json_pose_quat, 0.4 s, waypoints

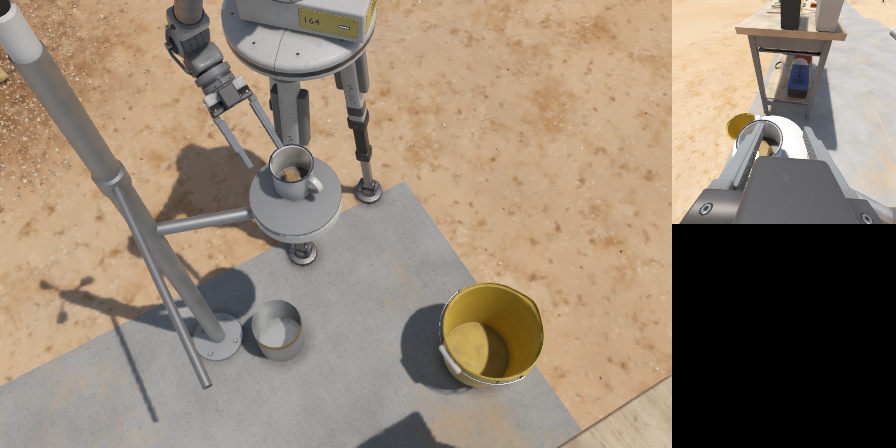R 393 55 967, 48 66 -57, 78 -63 -7, 56. Camera 958 376 1936, -42 -14 -90, -27 96 -2
{"arm": {"position": [0.393, 0.055, 0.967], "rotation": [0.227, -0.806, -0.367, -0.404], "gripper": 0.056}}

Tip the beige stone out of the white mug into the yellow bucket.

{"arm": {"position": [0.386, 0.053, 0.963], "rotation": [0.242, -0.808, -0.363, -0.395]}}
